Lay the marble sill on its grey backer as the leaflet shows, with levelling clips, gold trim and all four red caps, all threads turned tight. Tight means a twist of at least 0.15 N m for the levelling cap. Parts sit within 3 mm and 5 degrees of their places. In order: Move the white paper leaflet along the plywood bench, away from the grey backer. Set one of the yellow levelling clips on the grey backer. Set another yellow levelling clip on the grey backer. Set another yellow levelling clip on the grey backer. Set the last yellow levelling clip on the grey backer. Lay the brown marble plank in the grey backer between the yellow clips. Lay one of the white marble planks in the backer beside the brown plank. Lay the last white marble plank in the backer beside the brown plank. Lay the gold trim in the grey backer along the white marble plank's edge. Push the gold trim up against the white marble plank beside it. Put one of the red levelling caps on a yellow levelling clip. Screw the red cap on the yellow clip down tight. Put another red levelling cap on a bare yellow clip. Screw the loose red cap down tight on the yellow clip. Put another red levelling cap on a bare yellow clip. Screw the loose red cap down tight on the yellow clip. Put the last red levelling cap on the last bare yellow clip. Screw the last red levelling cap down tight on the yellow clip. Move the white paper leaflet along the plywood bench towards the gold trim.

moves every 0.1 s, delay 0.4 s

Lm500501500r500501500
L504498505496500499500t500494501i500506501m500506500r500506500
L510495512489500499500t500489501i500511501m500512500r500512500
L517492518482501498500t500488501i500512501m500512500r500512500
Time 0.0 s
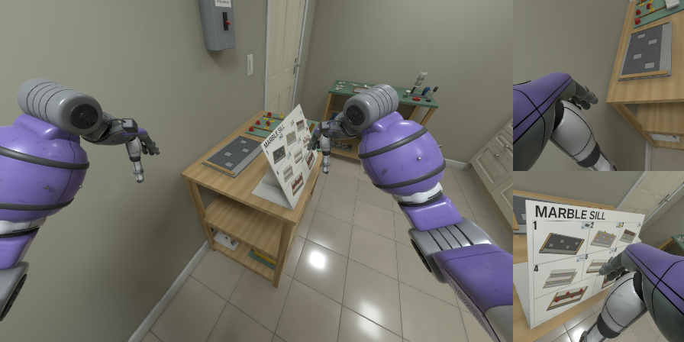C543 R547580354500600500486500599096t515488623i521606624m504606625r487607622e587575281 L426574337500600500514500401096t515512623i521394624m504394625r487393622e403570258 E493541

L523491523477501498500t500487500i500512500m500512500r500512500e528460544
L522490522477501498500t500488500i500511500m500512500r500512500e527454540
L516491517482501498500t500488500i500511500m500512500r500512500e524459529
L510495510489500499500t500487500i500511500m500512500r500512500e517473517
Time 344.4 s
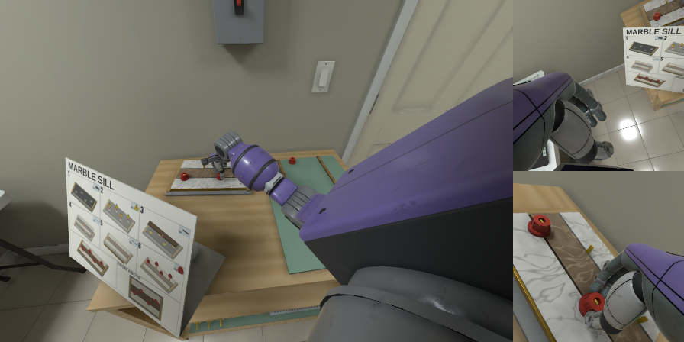C543 R462621378500600500449500586024t515527624i523566625m506567625r490541566e531588310 L363507246515591461532458415030t515476625i523431625m506431625r490460566e415490213 E451541

Rt500507498i499497499m500498499
Rt502523493i498489497m500492496r500500498
Rt503530489i498485495m499488494r500500497
Rt503528489
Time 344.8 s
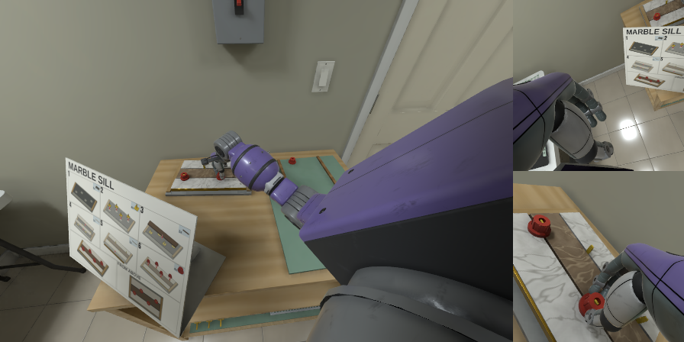C543 R462621378500600500450500586019t515528624i524564626m506562625r490541566e531588310 L363507246515591461532458415030t515476625i523431625m506431625r490460566e415490213 E451541

R500500500500501500500i498485494r500500497
R500501500500507500500m500488495r500500497
R500501500501514500500t504527489
R500501499501517500500t505529487i497484494m500487494r500501497
R500501499500518500500t506533485i497482494m500485493
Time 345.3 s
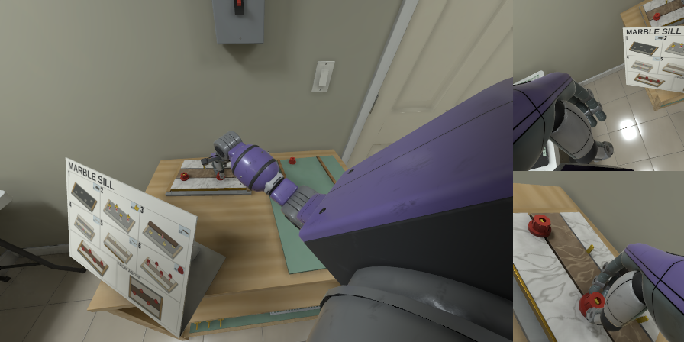C543 R462621378500600500450500586015t515532624i524563625m505561624r490541563e531588310 L363507246515591461532458415030t515476625i523431625m506431625r490460566e415490213 E451541

R500501500499518500500t508536483i496480493m500482491r500501497
R500501500500518499500t510536482i496480492m499481490r500501497
R500501500500517499500
R501501500500517500500t513537482r500501498
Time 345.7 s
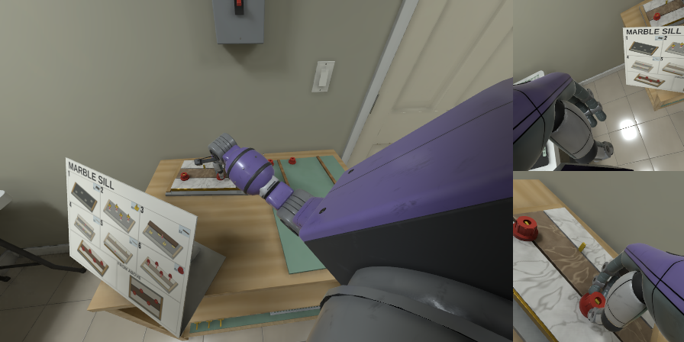C543 R462621377499600501468499595014t512532623i524562625m506561625r490541560e528589308 L363507246515591461532458415030t515476625i523431625m506431625r490460566e415490213 E451541

R501500500500518500500
R501500501500518499500t516536482m503485492
R501500501500518499500
R501500500500517500500t518535482i495481491
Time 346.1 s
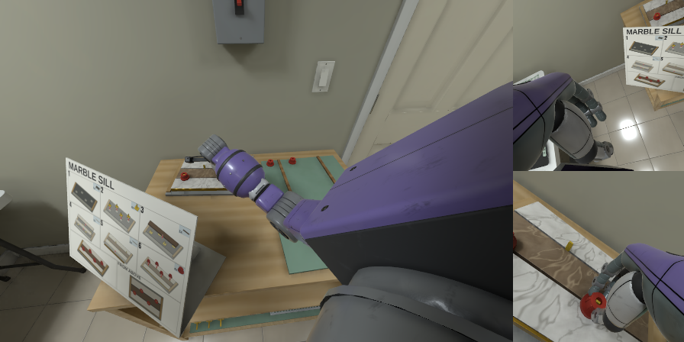C543 R462621377500600500490500599012t508533623i524560625m503561624r490542557e522590306 L363507246515591461532458415030t515476625i523431625m506431625r490460566e415490213 E451541

R501500500499511500500
Rt521535482i496480491
hold
hold
